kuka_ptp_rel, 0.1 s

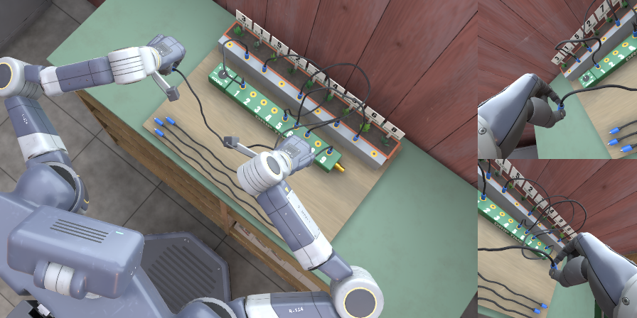R joints 33 100 -70 105 67 -100 64, 486 -112 263, 0 -13 -99, 100 2 0, 2, tips 15 35 124, 16 58 125, 7 45 63, -10 43 56, -22 42 51. L joints 61 91 -65 108 67 -92 39, 493 272 255, 1 16 -99, -100 2 -1, 1, tips 15 -35 124, 16 -59 126, 7 -45 64, -10 -43 56, -22 -42 51. Torso joints 589. Base. Camera 170 -211 1363, 21 17 -96, 64 -77 1

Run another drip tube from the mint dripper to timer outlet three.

R: PTP_REL {A1 -1.36, A2 0.07, A3 2.06, A4 -3.19, A5 1.23, A6 1.44, A7 0.13}
R: GRIP(0.0)
R: SET_middle({middle_x 0.0, middle_y 0.0, middle_z 1.2})
L: PTP_REL {A1 -0.66, A2 0.17, A3 2.60, A4 -4.27, A5 2.93, A6 0.49, A7 -1.73}
L: GRIP(0.4)
